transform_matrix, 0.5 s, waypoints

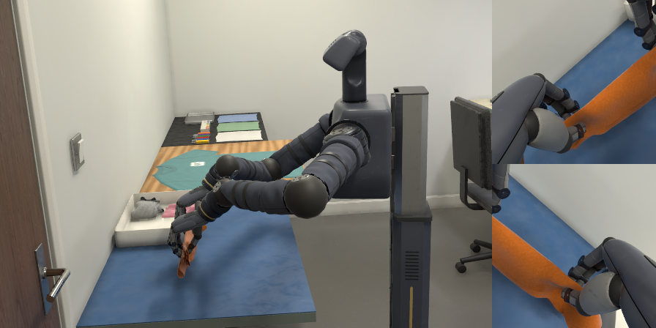R 544 154 101, 13 8 -99, 93 33 15, 2, tips 17 38 124, 20 56 126, 5 53 125, -13 48 122, -28 49 110. L 510 308 102, 16 -7 -98, -99 0 -16, 3, tips 17 -39 123, 21 -58 125, 4 -56 124, -13 -53 122, -28 -54 109. Base. Camera 41 1770 748, 18 -95 -26, -98 -18 -6
right matrix: -0.337 0.932 0.132 0.544 0.941 0.329 0.079 0.154 0.030 0.151 -0.988 0.101; gripper: 0.002; thumb: 0.017 0.038 0.124; index: 0.020 0.056 0.126; middle: 0.005 0.053 0.125; ring: -0.013 0.048 0.122; little: -0.028 0.049 0.110
left matrix: -0.014 -0.987 0.159 0.510 -0.997 0.003 -0.072 0.308 0.070 -0.159 -0.985 0.102; gripper: 0.003; thumb: 0.017 -0.039 0.123; index: 0.021 -0.058 0.125; middle: 0.004 -0.056 0.124; ring: -0.013 -0.053 0.122; little: -0.028 -0.054 0.109
base: 0.000 0.000 0.000

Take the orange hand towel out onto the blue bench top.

right matrix: -0.336 0.937 -0.100 0.491 0.941 0.337 -0.004 0.159 0.030 -0.095 -0.995 0.062; gripper: 0.000; thumb: 0.017 0.054 0.118; index: 0.020 0.044 0.122; middle: 0.005 0.048 0.123; ring: -0.013 0.047 0.122; little: -0.027 0.050 0.110
left matrix: 0.005 -0.996 -0.092 0.457 -0.998 0.001 -0.065 0.314 0.065 0.092 -0.994 0.063; gripper: 0.000; thumb: 0.017 -0.051 0.118; index: 0.020 -0.048 0.122; middle: 0.004 -0.054 0.123; ring: -0.013 -0.052 0.121
